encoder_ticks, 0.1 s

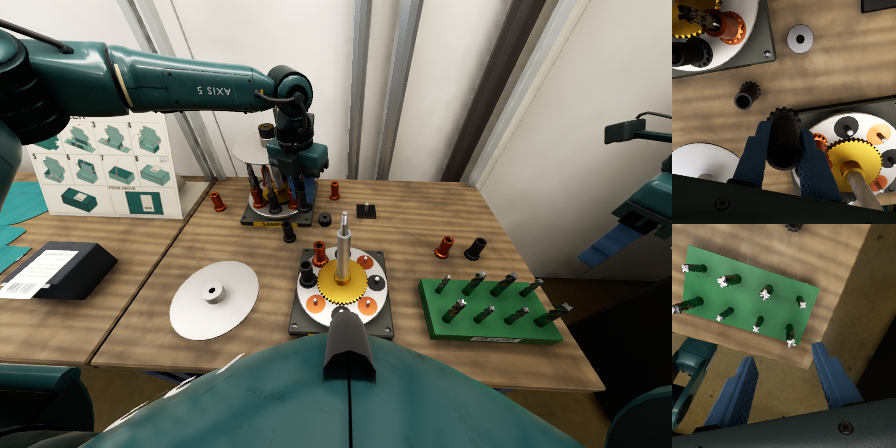R joints 139 85 -118 124 -75 105 9, 321 -368 233, 0 0 -100, 51 -86 0, 50. L joints 110 23 -111 86 -70 79 35, 503 93 168, 0 0 -100, -38 -92 0, 25. Torso joints 408. Base. Camera 110 3 487, 69 3 -72, 4 -100 0
3627,3017,705,3456,1191,3242,2150,50,3303,2309,779,3024,1251,2942,2445,25,408,0,0,2048

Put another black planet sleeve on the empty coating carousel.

3627,3018,705,3456,1191,3242,2150,50,3310,2250,792,3041,1264,2932,2517,0,408,0,0,2048
